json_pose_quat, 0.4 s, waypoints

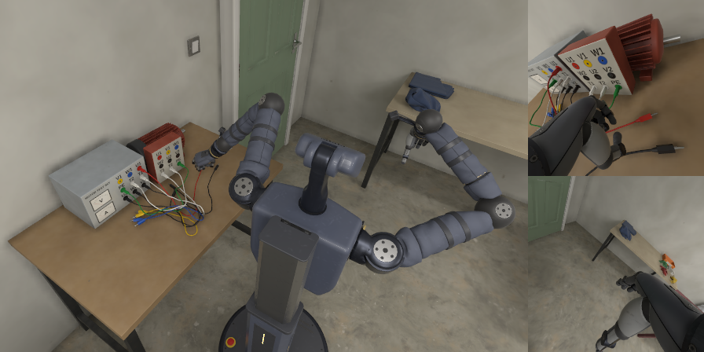R 506 -186 397, 0 0 -100, 100 0 0, 96, tips 15 -12 123, 21 106 124, 4 106 125, -13 107 122, -28 104 102. L 325 613 62, 17 10 -98, 52 -86 0, 7, tips 18 -32 106, 18 -63 108, 7 -44 74, -10 -40 66, -22 -39 59. Base. Camera -583 -149 1107, 66 32 -68, 49 -87 7
{"right": {"position": [0.506, -0.186, 0.397], "rotation": [0.000, -0.707, -0.707, 0.000], "gripper": 0.096, "thumb": [0.015, -0.012, 0.123], "index": [0.021, 0.106, 0.124], "middle": [0.004, 0.106, 0.125], "ring": [-0.013, 0.107, 0.122], "little": [-0.028, 0.104, 0.102]}, "left": {"position": [0.325, 0.613, 0.062], "rotation": [0.025, -0.959, -0.267, -0.094], "gripper": 0.007, "thumb": [0.018, -0.032, 0.106], "index": [0.018, -0.063, 0.108], "middle": [0.007, -0.044, 0.074], "ring": [-0.010, -0.040, 0.066], "little": [-0.022, -0.039, 0.059]}, "base": [0.000, 0.000, 0.000]}

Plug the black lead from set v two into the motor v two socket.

{"left": {"position": [0.362, 0.587, 0.023], "rotation": [0.014, -0.987, -0.127, -0.102], "thumb": [0.018, -0.031, 0.107], "index": [0.017, -0.062, 0.108], "middle": [0.006, -0.044, 0.074], "ring": [-0.010, -0.040, 0.065], "little": [-0.021, -0.039, 0.059]}}
